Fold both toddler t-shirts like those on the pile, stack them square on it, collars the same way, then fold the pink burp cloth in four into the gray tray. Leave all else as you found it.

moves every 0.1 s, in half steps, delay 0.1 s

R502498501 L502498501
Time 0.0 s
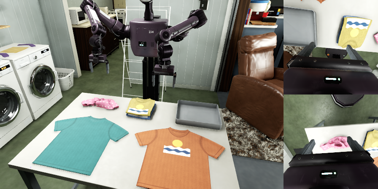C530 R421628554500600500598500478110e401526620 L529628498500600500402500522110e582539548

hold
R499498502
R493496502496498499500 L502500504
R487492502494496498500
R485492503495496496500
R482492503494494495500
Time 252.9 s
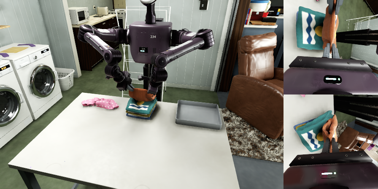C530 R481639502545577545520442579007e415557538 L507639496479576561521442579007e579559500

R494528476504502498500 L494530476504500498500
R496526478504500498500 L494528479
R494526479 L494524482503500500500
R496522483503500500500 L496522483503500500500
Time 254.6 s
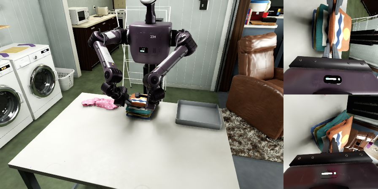C530 R478653491546574549520437575007e432565528 L504653485481573566520437575007e558566499

L503500505
R500500506 L502502507
hold
R500498506501500498500
L502498504
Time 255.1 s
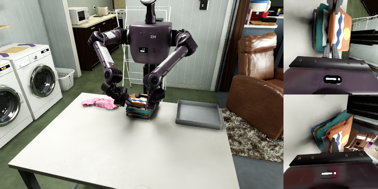C530 R478653491547573549520437575007e432565528 L504654485481573566520437575007e558566498

hold
hold
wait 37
R500500500 L500500500
R498502496 L498502496
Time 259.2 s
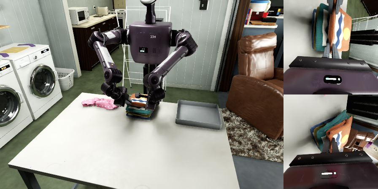C530 R478653491547573549519437575007e432565527 L504653485481573566520437575007e558566499

R498502496 L498502496
R498502496 L498502496
R497502497500502500500 L498502496500502500500
R497500497 L498500496
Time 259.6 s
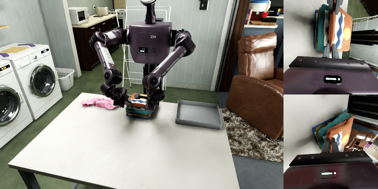C530 R478654489547573549519437575007e434566527 L503654483481573566520437575007e554567499

L498500499
hold
hold
hold
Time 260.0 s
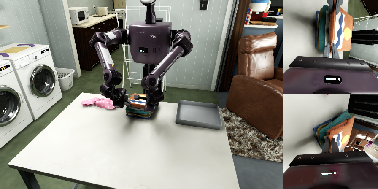C530 R477654489547573549520437575007e435566527 L503654482481573566521437575007e553567499

L502498504
hold
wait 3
R502498507499500502508 L502496507500500500510
R502496510499500502517 L502494510500500500517
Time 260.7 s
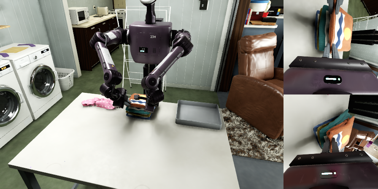C530 R477654489547573549520437575007e434566527 L503654482481573566521437575007e553567499

R502492510 L504492511
R502492510500500500519 L504492511500500500517
R502494504496500502500 L502494504496500502500
R498494496490500502500 L500496497490500502500
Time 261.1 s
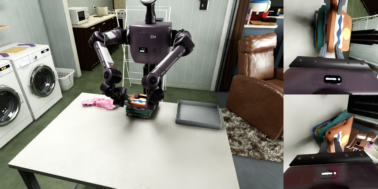C530 R478653490546575548521439576026e432565528 L503653483481573565521438576026e556565499

R496494486490500502500 L498494487487500502500
R496492478490500502500 L496492480489500504500
R495490475487500502500 L495490475490500502500
R494486474487500502500 L494486474490500502500
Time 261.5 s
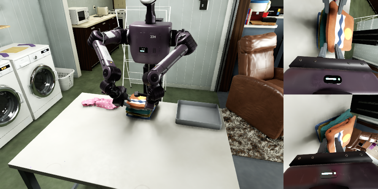C530 R477651485545578542522444580026e431563528 L503652479480578560522444580026e557564499

R493478475489500504500 L493478475487500502500
R494472476489500504500 L494472476487500502500
R496466480489500504500 L497466482489500504500
R496464486490500502500 L497464485490500502500
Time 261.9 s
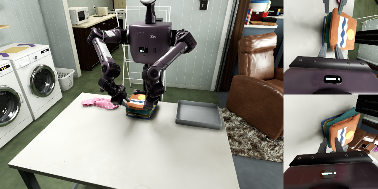C530 R475646479544583535522452585026e431559529 L501647473478582553523452584026e557560499

R500476494 L500476494493498502500
R500492500497500500500
L502500504500500500500
R502498504
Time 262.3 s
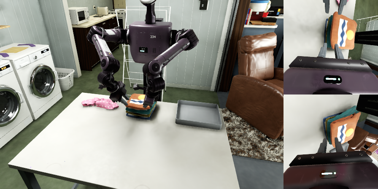C530 R475642477543585532523456587026e431557529 L501643471477584549523456587026e559558500

hold
hold
hold
hold
